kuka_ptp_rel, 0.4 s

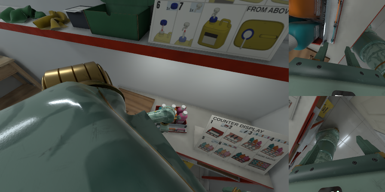R joints 17 43 -44 110 78 -110 81, 326 -249 187, 0 0 -100, 0 -100 0, 110. L joints -5 14 -20 105 47 -115 23, 294 206 121, 3 3 -100, -60 -80 -4, 50. Torso joints 619. Base. Head 57 51. Camera 54 63 791, 34 52 -78, 84 -55 0

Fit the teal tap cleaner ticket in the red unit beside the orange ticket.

R: PTP_REL {A1 0.07, A2 -0.07, A3 -0.02, A4 -0.09, A5 0.03, A6 -0.05, A7 0.00}
L: PTP_REL {A1 -8.13, A2 -1.61, A3 -0.05, A4 12.71, A5 0.75, A6 -8.90, A7 5.83}
L: GRIP(50.0)
